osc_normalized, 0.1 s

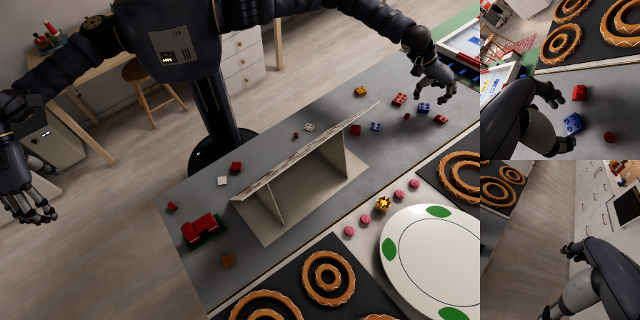R 610 -226 335, 0 0 -100, 97 25 0, 96, tips 15 -12 123, 21 106 124, 4 106 125, -13 107 122, -28 104 102. L 257 797 63, 0 -1 -100, -40 -91 1, 52, tips 15 -13 124, 24 -80 125, 6 -80 125, -10 -41 66, -22 -39 59. Base. Camera 893 267 796, -55 -12 -83, 4 98 -17

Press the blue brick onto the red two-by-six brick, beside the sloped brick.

[0.000, 0.000, 0.000, 0.000, 0.000, 0.000, -1.00, 0.000, 0.000, 0.000, 0.000, 0.000, 0.000, 0.000, 0.000, 0.000, 0.000, 0.000, 0.000, 0.000, 0.000, 0.000, -0.003, -0.001, -0.012, 0.000, 0.000, 0.000, -0.08, 0.000, 0.000, 0.000, 0.000, 0.000, 0.000, 0.000, 0.000, 0.000, 0.000, 0.000, 0.000, 0.000, 0.000, 0.000, 0.000, 0.000, 0.000]
